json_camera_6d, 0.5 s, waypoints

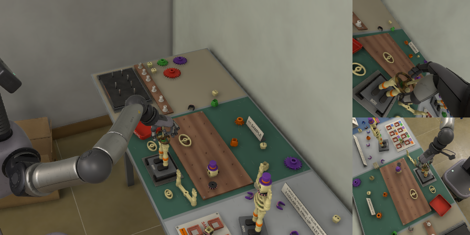R -43 64 1586, -1 75 66, 92 -25 30, 52, tips 12 7 104, 20 72 105, 5 71 105, -9 34 55. Base. Camera 1245, 1 -75 -66
{"arm": {"position": [-0.043, 0.064, 1.586], "rotation": [-0.394, -0.606, 0.691, 0.919, -0.252, 0.303], "gripper": 0.052, "thumb": [0.012, 0.007, 0.104], "index": [0.020, 0.072, 0.105], "middle": [0.005, 0.071, 0.105], "ring": [-0.009, 0.034, 0.055]}, "base": [0.000, 0.000, 0.000]}

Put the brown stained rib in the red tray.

{"arm": {"position": [-0.043, 0.065, 1.586], "rotation": [-0.394, -0.606, 0.691, 0.919, -0.252, 0.303], "gripper": 0.036, "thumb": [0.012, 0.013, 0.104], "index": [0.020, 0.063, 0.105], "middle": [0.005, 0.062, 0.105], "ring": [-0.009, 0.034, 0.055]}, "base": [0.000, 0.000, 0.000]}
